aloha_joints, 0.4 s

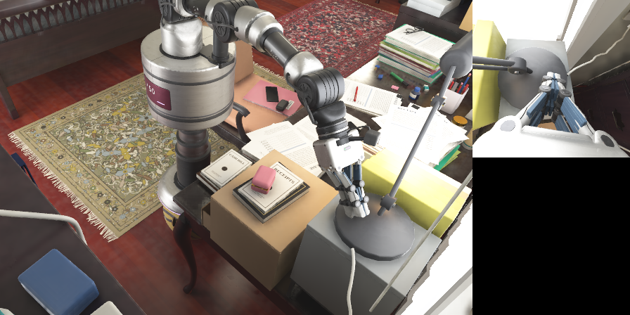R joints -75 71 26 1 41 -1, 251 818 408, 17 65 -74, 97 -25 -1, 0. Torso joints 195. Camera 791 943 1012, -54 -46 -70, -69 72 5
[-1.302, 1.235, 0.458, 0.020, 0.709, -0.021, 0.00, 0.195]

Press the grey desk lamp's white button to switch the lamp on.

[-1.268, 1.084, 0.625, 0.118, 0.816, -0.152, 0.28, 0.195]
